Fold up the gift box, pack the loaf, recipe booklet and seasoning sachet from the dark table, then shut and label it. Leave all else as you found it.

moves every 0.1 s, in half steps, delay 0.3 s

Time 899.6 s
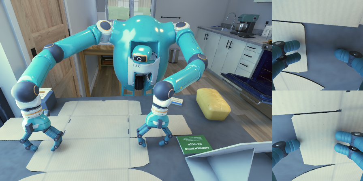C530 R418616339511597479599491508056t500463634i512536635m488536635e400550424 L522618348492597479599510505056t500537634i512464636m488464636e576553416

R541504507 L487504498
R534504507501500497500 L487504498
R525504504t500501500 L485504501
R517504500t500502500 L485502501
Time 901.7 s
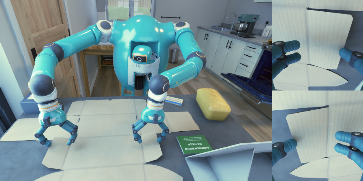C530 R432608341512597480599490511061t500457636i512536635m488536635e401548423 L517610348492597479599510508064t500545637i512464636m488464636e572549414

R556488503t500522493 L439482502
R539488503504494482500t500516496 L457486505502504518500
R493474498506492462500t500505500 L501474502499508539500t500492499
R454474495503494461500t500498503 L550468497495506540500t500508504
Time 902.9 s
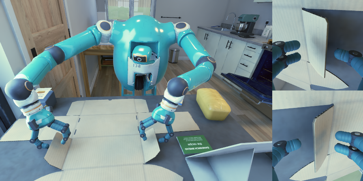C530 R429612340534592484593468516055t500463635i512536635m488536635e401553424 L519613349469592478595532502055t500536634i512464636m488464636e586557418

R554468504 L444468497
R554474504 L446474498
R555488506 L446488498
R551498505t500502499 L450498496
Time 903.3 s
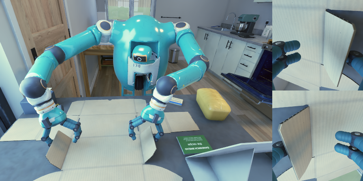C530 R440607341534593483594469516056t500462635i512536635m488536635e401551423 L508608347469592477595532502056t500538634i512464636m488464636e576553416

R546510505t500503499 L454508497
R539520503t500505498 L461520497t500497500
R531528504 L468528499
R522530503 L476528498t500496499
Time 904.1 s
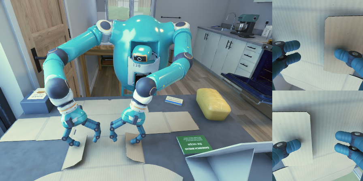C530 R456612343534593483594468516054t500465633i512536635m488536635e406555421 L492613346469592478595532502054t500535634i512464636m488464636e557552417

R503510501t500499502
Rt500498503 Lt500503503
Lt500504503
Rt500497503
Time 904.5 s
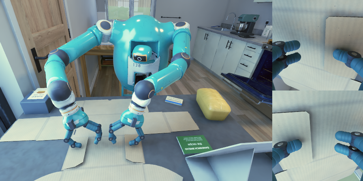C530 R456613343533593483594469516053t500466633i512536635m488536635e407555421 L492614346470593477595531502053t500534633i512464636m488464636e556552417

R492494503500502506500 L507492502502498493500
R474466505499504522500 L524464508503496478500t500504502
R449456501499506526500 L548454509503494471500
R431478497497506522500t500498500 L568478508502494476500t500502500
R433508521502504516500t500500499 L562506531504496486500t500500499e565504492
R457508566507500508500e449482541 L532504572509498495500t500499500
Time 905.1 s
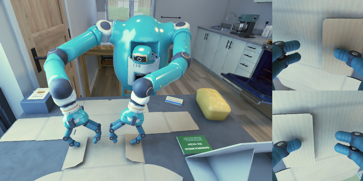C530 R452608343523595482597479514055t500463635i512536635m488536635e404550420 L495610347480596478598521504056t500537635i512464636m488464636e558548415

R476500600510500503500 L509496605510500499500t500499500
R475498617511500500500 L505494621511502500500
R470502621513500500500 L510500624513502500500
R465504618513500500500 L517504621515500499500
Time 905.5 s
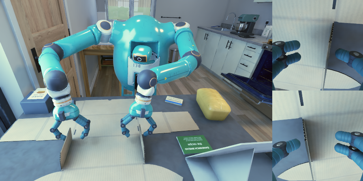C530 R441608352513598483599489512055t500463635i512536635m488536635e394546428 L505609358489598481599512507056t500537634i512464636m488464636e573551415

R460508616513500500500 L524510621515500499500
R455508613513500500500 L527512620513500502500
R451508615513500500500 L529512619513500502500
R451506613513500500500 L529512619513500500500
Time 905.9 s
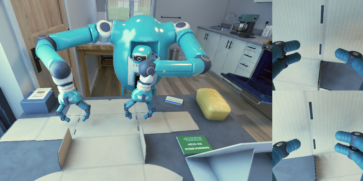C530 R433608378512599491599489511055t500463634i512536635m488536635e381539445 L508609384489599489599512508056t500537635i512464636m488464636e585557418

R459506595513500500500 L525512601513500500500
R479504550 L513506555
L503502514
R499502498
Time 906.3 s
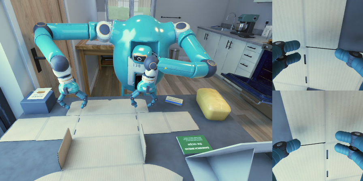C530 R423610402512599499599488510055t500463634i512536635m488536635e375524460 L513611410488599497599513509056t500537635i512464636m488464636e595564424

hold
hold
R492518496501498502500 L501520504499498498500
R484536491499496504500 L504538505501496496500
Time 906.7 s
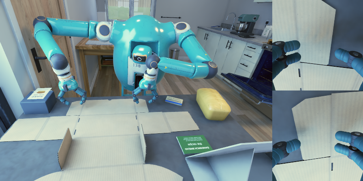C530 R421610406512599501599488510055t500463634i512536635m488536635e375523461 L514612414488599499599512509056t500537635i512464636m488464636e595564424

R487530494 L502530506
hold
hold
hold
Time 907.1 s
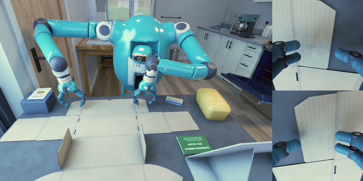C530 R419615405510599501599490511055t500463634i512536635m488536635e375527460 L515616415490599499599510511056t500537635i512464636m488464636e595567425

hold
R500502500 L499502498
R502504499 L499504498
R506506500 L496506499
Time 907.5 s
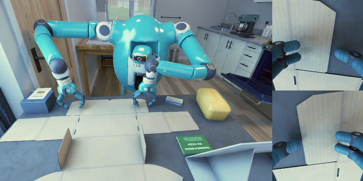C530 R419615405510599501599490511055t500463634i512536635m488536635e374527460 L515617415490599499599511511056t500537635i512464636m488464636e595567425

R509504501 L492506501
R511504500 L489504500
R511504500 L489504498
R513504502 L487504498
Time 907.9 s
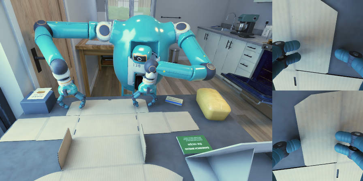C530 R420616405510599501599490511055t500463634i512536635m488536635e375528460 L514618415490599499599510511056t500537635i512464636m488464636e594567425

R513506502 L487504500
R513504502 L487502500
R516504503t500504500 L487504498t500496500
L489504500
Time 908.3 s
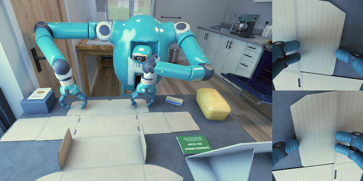C530 R422617405509600501599491511058t500460634i512536635m488536635e375529459 L512618415490600499599510511059t500540634i512464636m488464636e591567424

Rt500508500 Lt500492500
Rt500509500 Lt500491500
Rt500510500 Lt500490500
R509506501t500511499 L494504500t500490500
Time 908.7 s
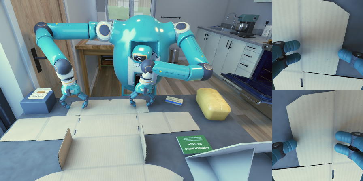C530 R423616405508600501599492511061t500458635i512536635m488536635e375530458 L511617415491600499599509511060t500542635i512464636m488464636e590567424

R511500502502500493500t500512499 L491498499499500504500t500489499
R513492502503500490500t500513499 L489490498498500507500t500488499
R513486502t500514498 L487484498t500487498
R515482501t500516497 L485480499t500485497
R518482502t500517496 L483478500t500484496
R520482503t500518495 L481478500t500483496
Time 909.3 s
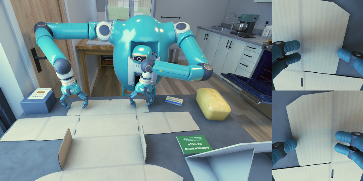C530 R423615405510599502599489511061t500457637i512536635m488536635e375528459 L511616415490599499599510511062t500543637i512464636m488464636e590566423

R525476504t500519494 L477474500t500481494
R529472505t500521493 L472470499t500479494
R537472504t500522492 L464468500t500478493
R544474506t500523492 L457468498t500477494
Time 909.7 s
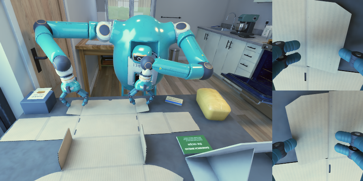C530 R424611405510599502599490511063t500456637i512536635m488536635e375526459 L509612414490600498599510511064t500545637i512464636m488464636e588564422

R551478505t500523493 L451474498t500477494
R549484506502498489500t500521495 L453478498501500510500t500477495
R517480505506498468500t500514499 L481476500500500530500t500480497
R474470499506500456500 L522472503497500546500
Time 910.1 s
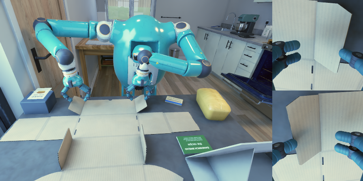C530 R429602405509600501599491510057t500462633i512536635m488536635e376525457 L504604414491600498599509511061t500542635i512464636m488464636e582559419

R442490493501502468500t500491505 L561494506495500534500t500507503
R430534493499500485500t500485505 L575536509496500514500t500514504
R440568492t500486503 L559568505t500514503
R461576492 L534576501t500508501
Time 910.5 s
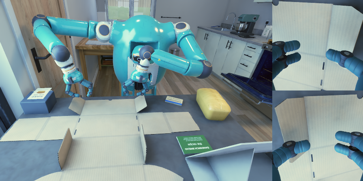C530 R430597406530595504595470510039t500480630i512536635m488536635e375516464 L504598414471596497595530511040t500521631i512464636m488464636e595564424

R498560501t500496500 L500558500
R532530506 L470530498t500501499
R551498507 L450500496t500501500
R557476505 L443476495
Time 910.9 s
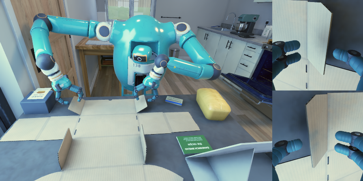C530 R419611404533594504594466511054t500465634i512536635m488536635e374523463 L514612415468595496594532510054t500536635i512464636m488464636e605571432

R555468506 L443466495
R553470507 L447468495
R553478507t500500501 L447478495
R553490505500500500500 L447492495
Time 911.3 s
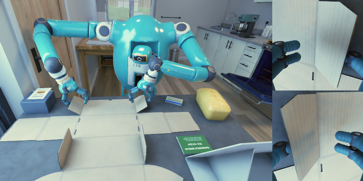C530 R430609406533594504594467511055t500463634i512536635m488536635e374525461 L504610414468595496594532510056t500537635i512464636m488464636e593570427

R548504504 L452506496
R544514504t500503499 L458514496t500497500
R536522504t500504499e506530481 L465522497t500496499
R527528503t500505499e507526483 L473526497
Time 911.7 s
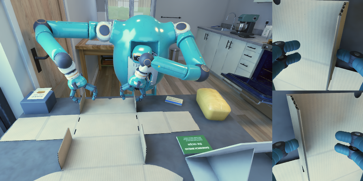C530 R441606407532595504594468511059t500460635i512536635m488536635e375529458 L493607413468595496594532510058t500539635i512464636m488464636e582569423

R518528502 L482528498t500496499
R513526502 L487526500
R507522502 L494522500
R502514499 L498514501
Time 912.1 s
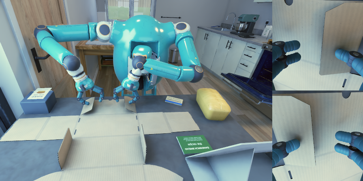C530 R448610408532595504594467511055t500464634i512536635m488536635e377535454 L486611412468595496594532510056t500537634i512464636m488464636e577570423

Rt500498501
Rt500497502 Lt500502502
Rt500496503
Lt500503503
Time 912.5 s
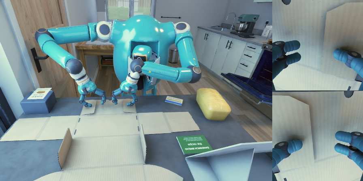C530 R449613408532595503594468511052t500467632i512536635m488536635e377537454 L485615412468595496594532510052t500534632i512464636m488464636e576571424

R498502501500500500500t500499500i500495495m500495495 L502500499502500499500t500501500i500504495m500504495
R487478498500500513500t500503497 L519476500504500486500t500499500i500501500m500501500
R469454496499500526500i500495496m500495496 L542452500503502471500t500495498i500505499m500505499
R444464492497500529500i500496499m500496499 L563464503501502472500t500488496i500509499m500509499
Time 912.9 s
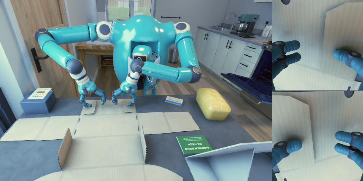C530 R449613408531595503594468510051t500466633i512535634m488535634e377537453 L485614412469595496594531510052t500534633i512465635m488465635e576571424

R430498495499500522500i500495500m500495500 L572490504503500478500t500485494i500513496m500513496
R450512503498500513500t500501500i500495500m500495500 L548462487503500484500t500490496i500509497m500509497
R478508510499500509500t500503500i500495500m500495500 L511420464502500487500t500509501i500495498m500495498e484426467
R490504514499500509500t500507500i500495500m500495500 L461438444502500489500e439416466
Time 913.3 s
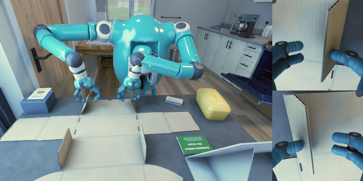C530 R438608407514599502598486511042t500469629i512528630m488528630e376531454 L498608413487599499599513510033t500524629i512474633m488474633e578564420

R490506514500500506500t500505500i500495500m500495500 L423484432502500489500e403440483
R492506513500500506500t500504500i500495500m500495500 L410514432500500489500t500504500
R492504513500500506500t500503500i500495500m500495500 L414528437499500492500t500501500
R496504512499500504500t500503500i500495500m500495500 L433536443500500494500
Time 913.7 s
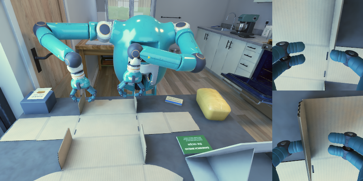C530 R434609409508600501599492511031t500474630i512523630m488523630e376529456 L492598401496600500599504510044t500531630i512470631m488470631e567550415

R495504510499500504500t500504500i500495500m500495500 L452536449498500494500
R496504508499500504500t500504500i500495500m500495500 L464538451498500494500
R496502508t500504500i500495500m500495500 L467540450497500497500
R498502505501500502500t500505500i500495500m500495500 L465550442487500505500
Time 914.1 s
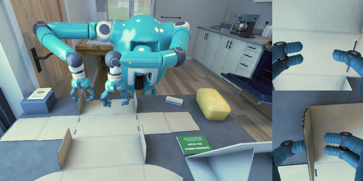C530 R433610412504600501599496511022t500477630i512517630m488517630e376528456 L478604389503600501599497510046t500532630i512469631m488469631e544546418

Rt500505500i500495500m500495500 L461562431475502513500
Rt500500499i500495500m500495500 L470556445477502514500
Ri500495500m500495500 L487538475486500509500
Rt500498500i500495500m500495500 L497530492493500505500
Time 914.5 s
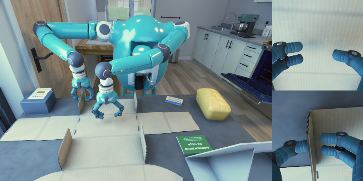C530 R432611413502600501599498511012t500482630i512511631m488511631e376528456 L470614376501600493600500510046t500532630i512469631m488469631e528545426

Rt500502500i500499500m500499500 L501528497
Rt500508498i500497498m500497498 L499526498
Rt500513495i500494496m500494496 L499526498499500503500
Rt500515492i500491494m500491494
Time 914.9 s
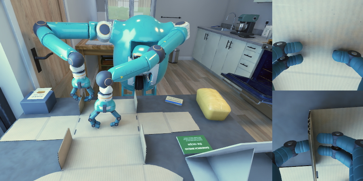C530 R432610413502600500599498511008t500481630i512506631m488506631e376528457 L469619373497599487599504509046t500532627i512469630m488469631e525547429

Rt500511493 Lt500501504i500500502
Rt500512493i500490495m500490495 Lt500501505
Lt500501506i500500503
R501498497
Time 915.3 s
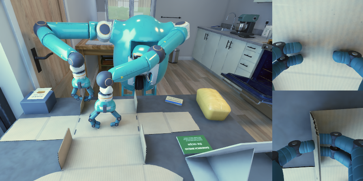C530 R432611413502600501599498510000t500488628i512504629m488504629e376529456 L469620373497599487599505509046t500532626i512469629m488469631e526548428

Lt500501506
Lt500502507
Li500501503
hold
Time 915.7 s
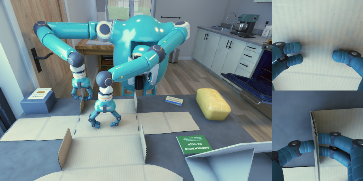C530 R432610413502600501599498511000t500488629i512503629m488503629e376528456 L469619373497599487599504510046t500531628i512468630m488469631e526548428

R501490491502500499500
R502476482506500500500 Lt500503506
R505462466508500499500
R506454451511500500500 Lt500503506i500500502
R507454436511500500500 Lt500503506
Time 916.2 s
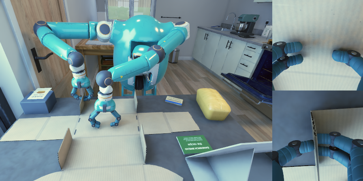C530 R432608412501600503599499510000t500488629i512503629m488503630e376529455 L469619373497599487599504510046t500531629i512469631m488469631e526548428

R509458423513500500500
R510472414513500500500 Lt500504506
R509486410513500502500 Li500500501
R509502412515500501500t500513492i500493496m500490492
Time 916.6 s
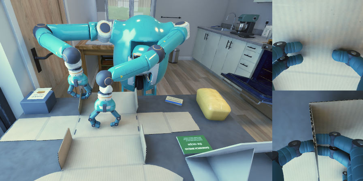C530 R433599402500599513599498510000t500488629i512503629m488504631e380533446 L469619373497599486599504510045t500531629i512469631m488469631e526548428

R510516414515500501500
R508518438509500501500 Lt500505506
R506512470
hold
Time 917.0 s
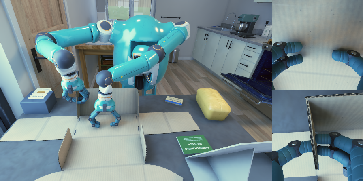C530 R434597385499597525599498510000t500488628i512503629m488504631e391540431 L469619373497599487599504510045t500531629i512469631m488469631e526547428

L497528499i500500501
Rt500512493i500493497m500488491 Lt500506506i500501500
R502504495t500511494m500489492 Li500501500
R501500515495500498500t500505498i500497499m500495497 Li500501500
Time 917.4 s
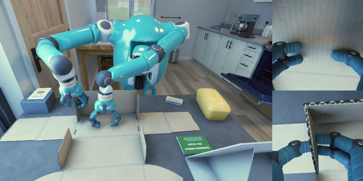C530 R435598383499596526599499510000t500488628i512503629m488504631e393542428 L469619373498599487599504510045t500531629i512469631m488469631e526547428

R498492541490500497500t500499500i500501500m500501500 Lt500507506
R495494559489502498500t500498500i500502500m500502500
R493500560487502498500t500497499i500503499m500503500 Li500499500
R495506551489500500500t500496500i500504500m500504500 Lt500507506
R497508539493500498500t500491500i500513501m500513500e475474538
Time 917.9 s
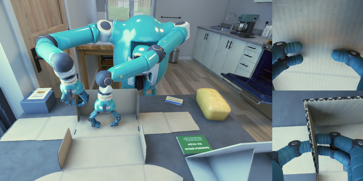C530 R435597388500598521599498511000t500487628i512503629m488505631e387539436 L469619373498599487599504509045t500531629i512469631m488469631e526547428

R500500506t500490502i500515502m500514500
R501486466t500494502 Lt500507506
R505488424497500499500t500499501 L499528498
R509502393494500500500i500503500 Lt500508506
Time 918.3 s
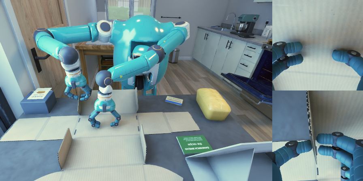C530 R434597399500599514599498510015t500480628i512511629m488513631e382534443 L469619373498599486600503509046t500532629i512469631m488469631e526548428

R511512380494500500500
R512512377494500500500i500501500
R511512375492500501500
R509514376492500501500 Li500500499
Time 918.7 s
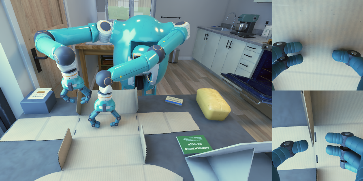C530 R435596381501599511599498510026t500477630i512521630m488521631e390540431 L469619373498599486600503509046t500532629i512469631m488469631e526548428

R509514382492500501500 Li500500499
R509512389492500501500 Li500501500
R508510397490500501500 Li500500501
R508510414490500501500
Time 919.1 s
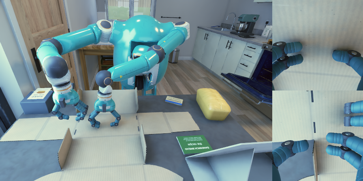C530 R438598355502600507599497510026t500477630i512521630m488521631e407543416 L469619373498599486600503509046t500532629i512469630m488469631e526548428

R506510426490500501500
R505508430490500501500
R504506450492500501500 Lt500508507
R500504477
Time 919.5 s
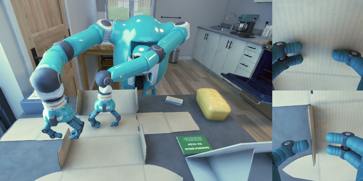C530 R440600335502600502599498510026t500477630i512521630m488521631e426541406 L469619373498599486600503509046t500532629i512469631m488469631e526548428

hold
hold
hold
hold
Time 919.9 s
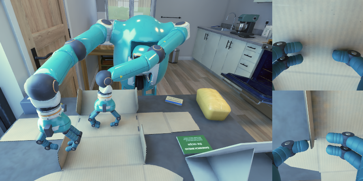C530 R441600328502600498599498510026t500477630i512521630m488521631e435539403 L469619373498599486600503509046t500532629i512469631m488469631e526548428

R499504496
R498506494
Lt500509507
hold
